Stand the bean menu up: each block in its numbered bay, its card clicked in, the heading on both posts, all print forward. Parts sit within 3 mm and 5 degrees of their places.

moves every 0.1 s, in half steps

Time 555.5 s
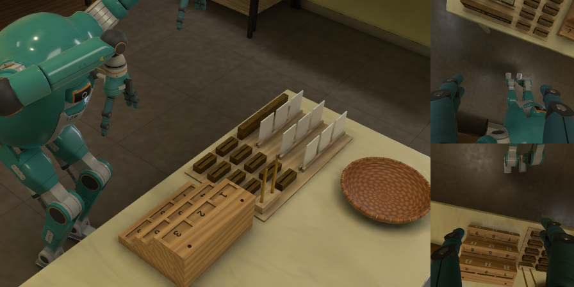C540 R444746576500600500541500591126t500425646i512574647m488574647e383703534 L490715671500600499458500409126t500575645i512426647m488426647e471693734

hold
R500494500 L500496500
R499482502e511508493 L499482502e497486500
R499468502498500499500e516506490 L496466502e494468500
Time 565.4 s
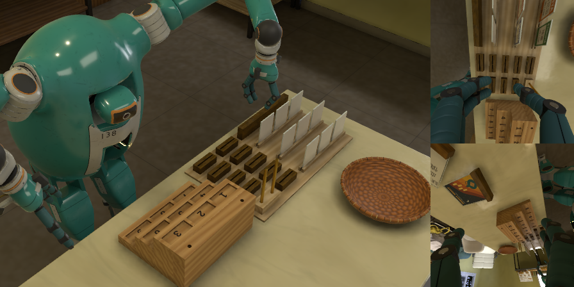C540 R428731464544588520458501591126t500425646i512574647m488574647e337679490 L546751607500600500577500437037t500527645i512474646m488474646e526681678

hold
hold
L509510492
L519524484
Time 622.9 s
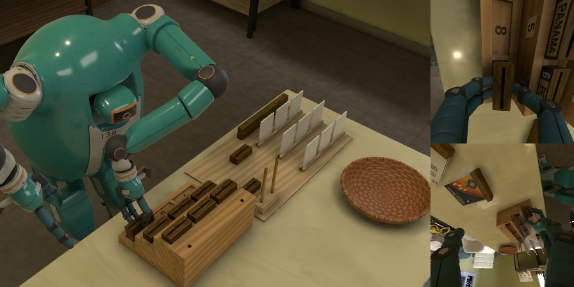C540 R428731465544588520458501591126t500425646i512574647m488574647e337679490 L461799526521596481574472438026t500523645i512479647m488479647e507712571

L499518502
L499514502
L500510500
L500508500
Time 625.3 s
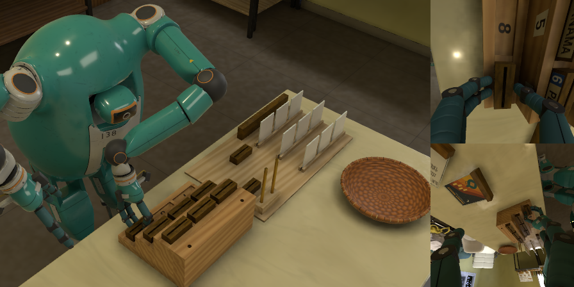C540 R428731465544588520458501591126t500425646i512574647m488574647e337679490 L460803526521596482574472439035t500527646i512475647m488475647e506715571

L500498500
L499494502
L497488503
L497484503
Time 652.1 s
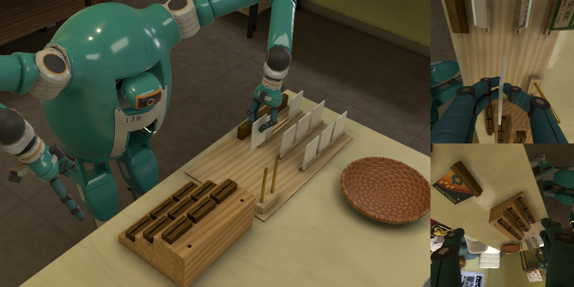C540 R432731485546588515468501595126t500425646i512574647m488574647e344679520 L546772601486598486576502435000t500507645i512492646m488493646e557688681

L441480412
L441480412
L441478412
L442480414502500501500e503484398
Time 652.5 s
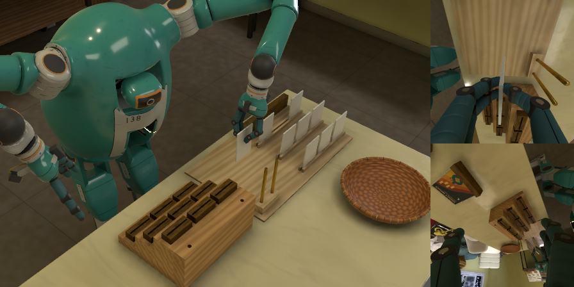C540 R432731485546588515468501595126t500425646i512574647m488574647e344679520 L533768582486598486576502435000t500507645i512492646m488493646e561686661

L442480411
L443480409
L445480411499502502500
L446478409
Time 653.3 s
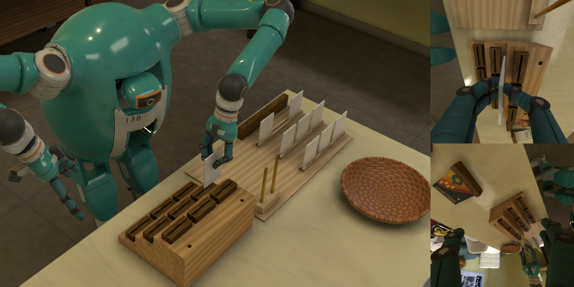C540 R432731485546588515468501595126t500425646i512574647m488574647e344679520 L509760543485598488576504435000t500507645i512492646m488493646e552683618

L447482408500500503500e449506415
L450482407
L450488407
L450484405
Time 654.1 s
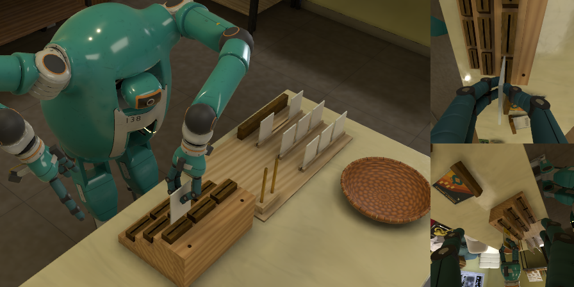C540 R432731485546588515468501595126t500425646i512574647m488574647e344679520 L489756505483598489575506434000t500507645i512492646m488493646e523691584

L486514467
L496512486
hold
hold
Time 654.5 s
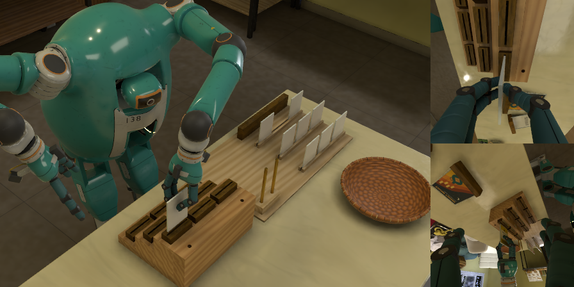C540 R432731485546588515468501595126t500425646i512574647m488574647e344679520 L488758503483598488575505435000t500507645i512492646m488493646e518694581

hold
hold
L501508498499500502500
L503516497
L503520497
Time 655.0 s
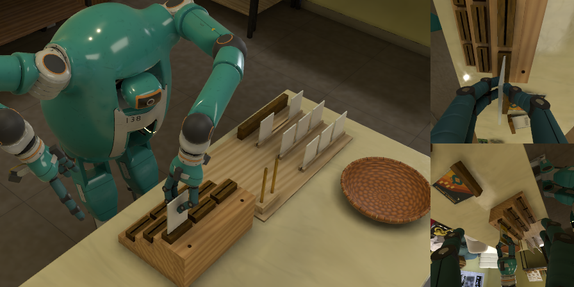C540 R432731485546588515468501595126t500425646i512574647m488574647e344679520 L489760502483598488575505434000t500507645i512492646m488493646e519695581

L500518497
L500514500
L499514502502500501500t500477487i500519490m500520490
L500514500
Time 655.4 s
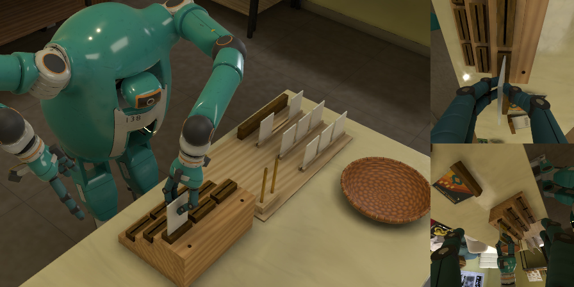C540 R432731485546588515468501595126t500425646i512574647m488574647e344679520 L489761502482598488575506435000t500507645i512492646m488493646e518696581

hold
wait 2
L500508500
L500504500
L500496500
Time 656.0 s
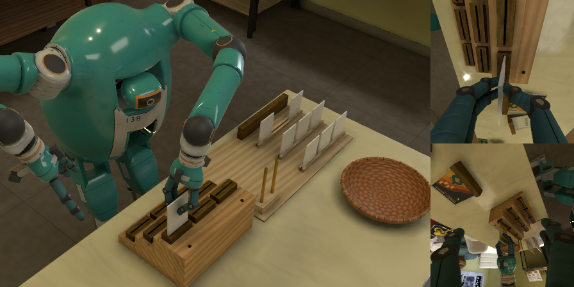C540 R432731485546588515468501595126t500425646i512574647m488574647e344679520 L489761502482598488575506435000t500507645i512492646m488493646e518696581

L499490502
L500488500
hold
hold
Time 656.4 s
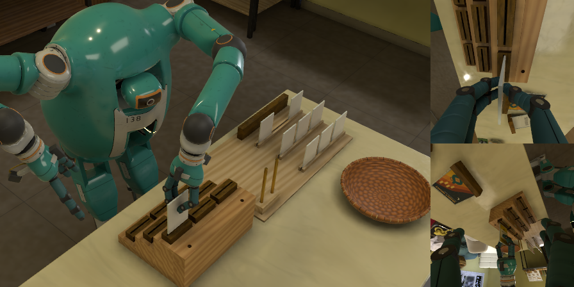C540 R432731485546588515468501595126t500425646i512574647m488574647e344679520 L489759502482598488575506435000t500507645i512493646m488493646e518695581

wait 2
L499502502500498500500
L497504503499498502500
L499510502
L500514500
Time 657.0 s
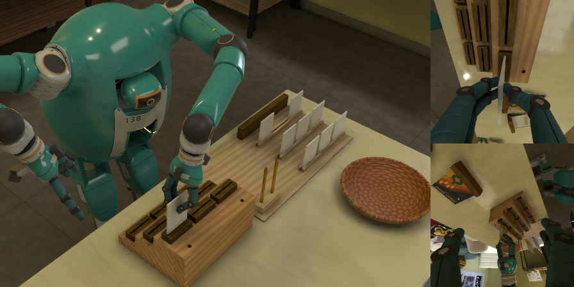C540 R432731485546588515468501595126t500425646i512574647m488574647e344679520 L488760502482597487576506435000t500507645i512493646m488493646e519695582

L500514500
L500510500
hold
hold
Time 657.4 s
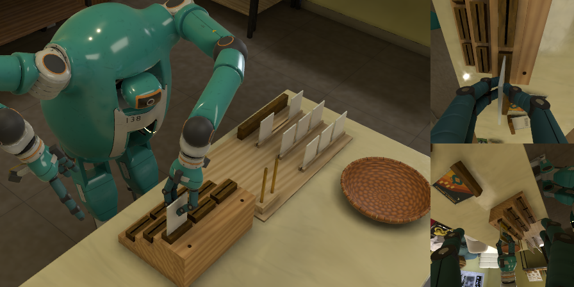C540 R432731485546588515468501595126t500425646i512574647m488574647e344679520 L488762502482597487576506435000t500507645i512493646m488493646e519696581

hold
L500510500
L500518500
L500522500
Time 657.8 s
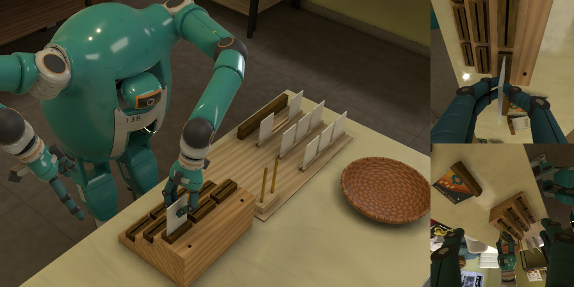C540 R432731485546588515468501595126t500425646i512574647m488574647e344679520 L488763502481597487576506435000t500507645i512493646m488493646e519697581

L500522500
hold
hold
L500506500
L500498500
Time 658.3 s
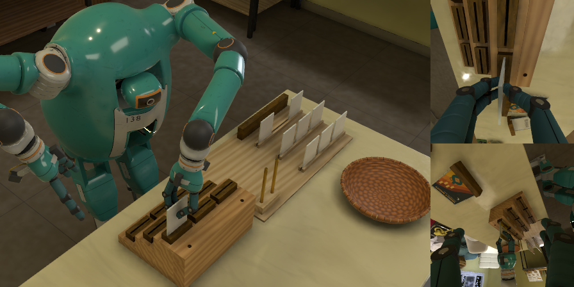C540 R432731485546588515468501595126t500425646i512574647m488574647e344679520 L488764502481597487576506435000t500507645i512493646m488493646e519698581

L500492500
L500490500
L500490500
hold
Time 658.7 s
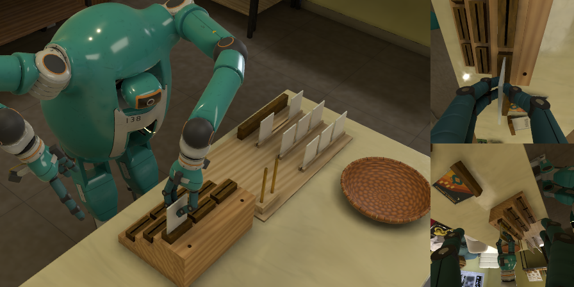C540 R432731485546588515468501595126t500425646i512574647m488574647e344679520 L488763502482597488576506435000t500507645i512493646m488493646e519697581

hold
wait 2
L500504500t500488495i500510496m500511495
L500508500t500499500i500501500m500501500
L500508500t500501500i500499500m500499500
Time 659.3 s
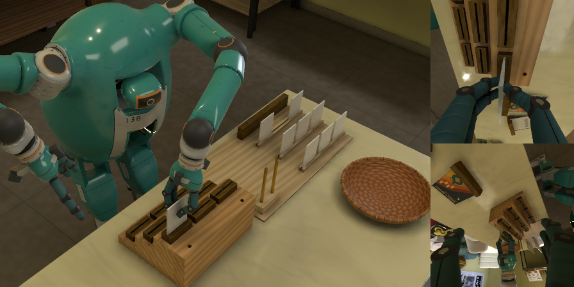C540 R432731485546588515468501595126t500425646i512574647m488574647e344679520 L488763502482597487576506435000t500508646i512492647m488492647e519697581

Lt500502500i500497500m500497500
Lt500503499i500497499m500496499
Lt500506499i500494499m500494499
Li500495500
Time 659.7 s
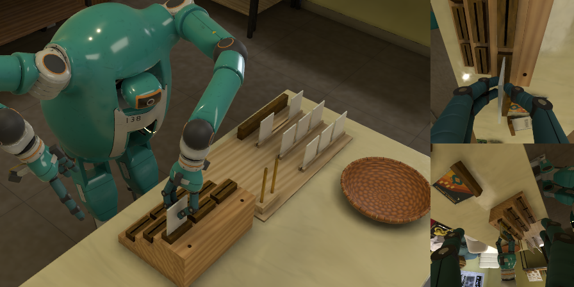C540 R432731485546588515468501595126t500425646i512574647m488574647e344679520 L488764502482597487576506435006t500512645i512489646m488488646e519697581

Lt500504500i500497500m500497500
hold
L500498500
L500492500
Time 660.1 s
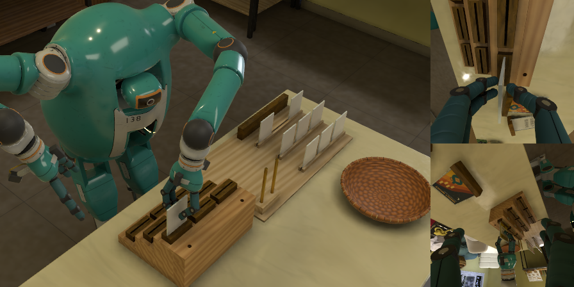C540 R432731485546588515468501595126t500425646i512574647m488574647e344679520 L488763502482597488576506435013t500516645i512486646m488485646e519697581

L500482500
L500470500
L500454500
L503442503
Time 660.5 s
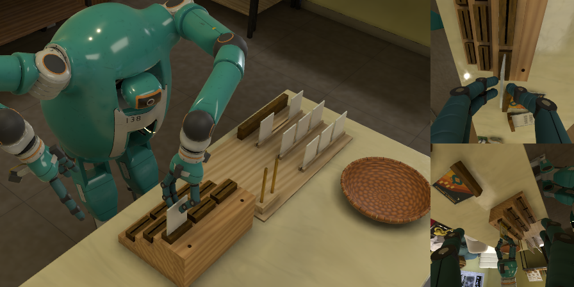C540 R432731485546588515468501595126t500425646i512574647m488574647e344679520 L489756502482597487576506435013t500516645i512486646m488485646e519694582

L514446515
L531464534
L553480555
L568492571
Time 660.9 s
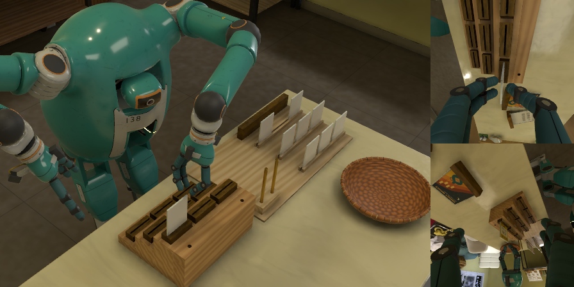C540 R432731485546588515468501595126t500425646i512574647m488574647e344679520 L497748511482597487576506435013t500516645i512486646m488485646e527687588

L576504581
L577510582501500498500
L577514579
L576518578e559492579
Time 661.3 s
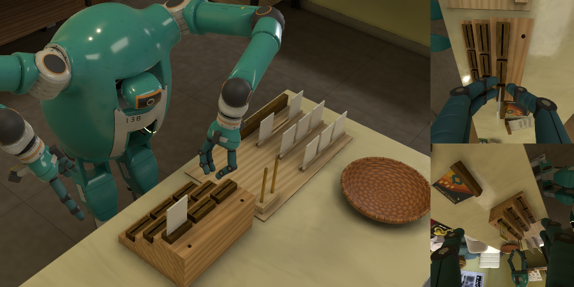C540 R432731485546588515468501595126t500425646i512574647m488574647e344679520 L511750526483598487576505435013t500516645i512486646m488485646e544685605

L576522578500500500500
L577522579
L577524579501500498500
L576524578
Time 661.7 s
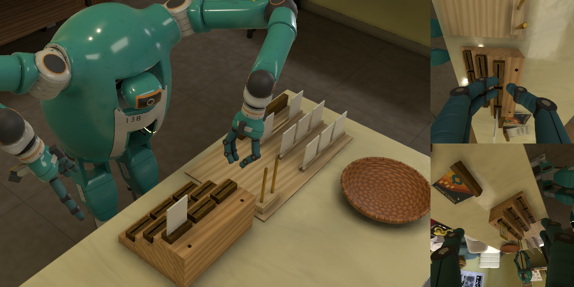C540 R432731485546588515468501595126t500425646i512574647m488574647e344679520 L530756545483598486576504435013t500516645i512486646m488485646e555685623

L574526577501500498500
L576528578
L576528578498500499500
L574526577
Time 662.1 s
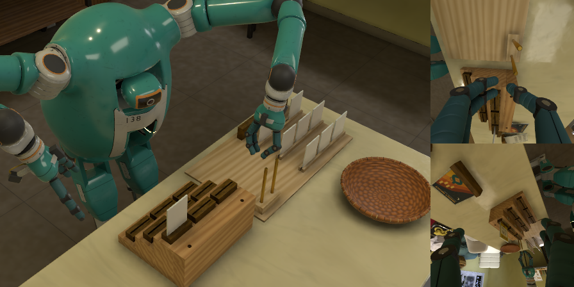C540 R432731485546588515468501595126t500425646i512574647m488574647e344679520 L546761562484598486576503435013t500516645i512486646m488485646e561688641

L575526575e509506576
L577526576501500498500
L576526578
L574526579
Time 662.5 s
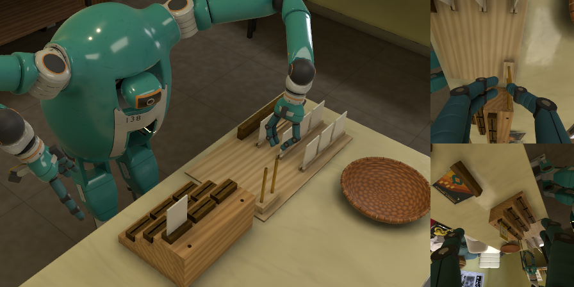C540 R432731485546588515468501595126t500425646i512574647m488574647e344679520 L562767578485598486576503435013t500516645i512486646m488485646e563691657

L576524578500500497500
L576524578
L576522578
L576522578498498499500
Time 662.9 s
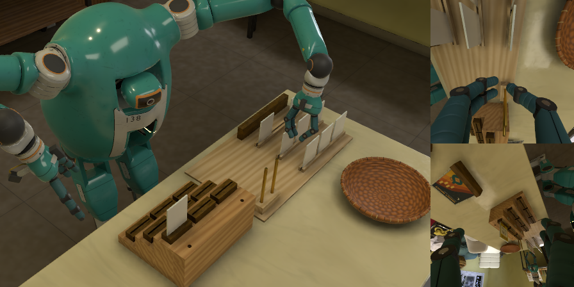C540 R432731485546588515468501595126t500425646i512574647m488574647e344679520 L578772595486598485576501435013t500516645i512486646m488485646e561693670

L576520578e492502538
L577520579
L577516576
L576518578501500498500
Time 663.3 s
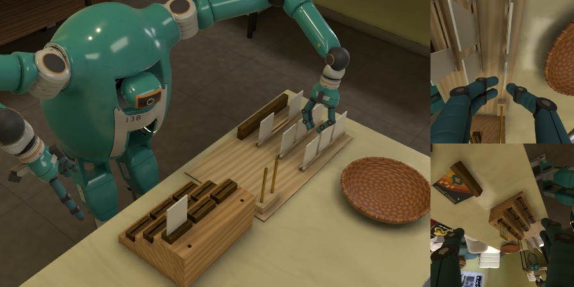C540 R432731485546588515468501595126t500425646i512574647m488574647e344679520 L595776612486598485577501436013t500516645i512486646m488485646e560695677

L572518572500500497500
L563522565
L545524546
L525524526
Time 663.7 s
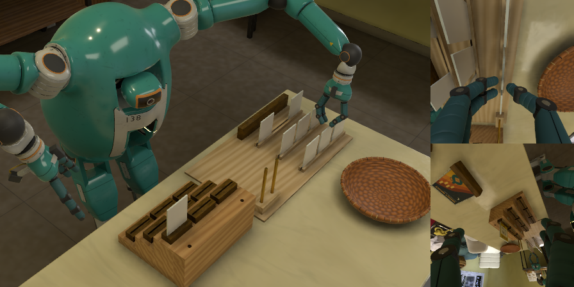C540 R432731485546588515468501595126t500425646i512574647m488574647e344679520 L607781624487598484577500436013t500516645i512486646m488485646e560698679

L512516510
L503508503
L500502500
hold
hold
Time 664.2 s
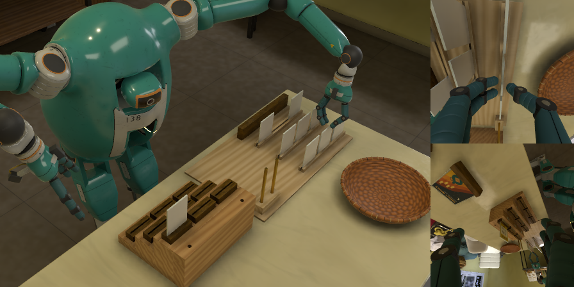C540 R432731485546588515468501595126t500425646i512574647m488574647e344679520 L607782625487598484577500436013t500516645i512486646m488485646e560699678

hold
L500518500
L500540500500500497500
L498558499
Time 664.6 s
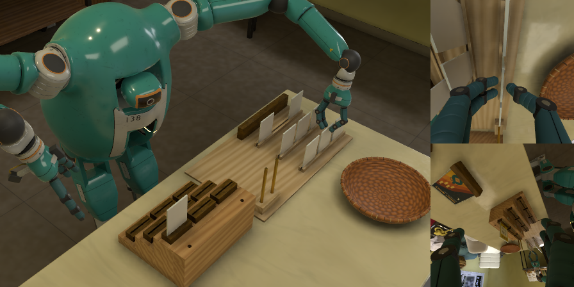C540 R432731485546588515468501595126t500425646i512574647m488574647e344679520 L608788625489598484577499436013t500516645i512486646m488485646e561701678

L500560500t500497500i500503500m500503500
L500546500t500496500i500504500m500504500
L500524500m500504500
L500508500t500496500i500504500m500504500
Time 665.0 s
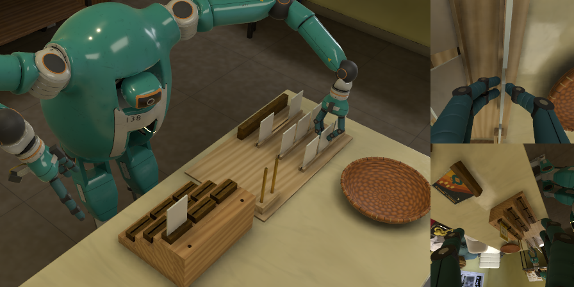C540 R432731485546588515468501595126t500425646i512574647m488574647e344679520 L607796625488598484577499436006t500512645i512489646m488489646e562705676

L500502500t500496500i500504500m500504500
Lt500496500i500504500m500504500
Lt500496500i500504500m500505500
Lt500497499i500503499m500503499
L500494500t500488494i500509496m500509496
